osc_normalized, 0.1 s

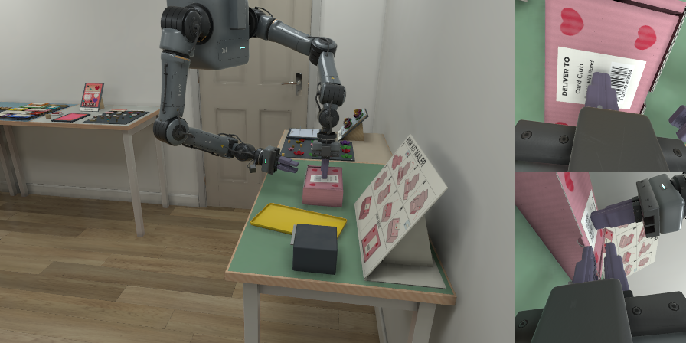R 366 -56 93, 99 3 -14, 14 0 99, 14. L 479 -45 78, 4 -13 -99, -96 -29 0, 0. Base. Camera 846 -1294 605, -42 83 -37, 89 45 -1

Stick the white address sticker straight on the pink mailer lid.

[0.000, 0.000, 0.000, 0.000, 0.000, 0.000, 0.70, -0.016, -0.004, 0.031, 0.000, 0.000, 0.000, 1.00, 0.000, 0.000, 0.000]
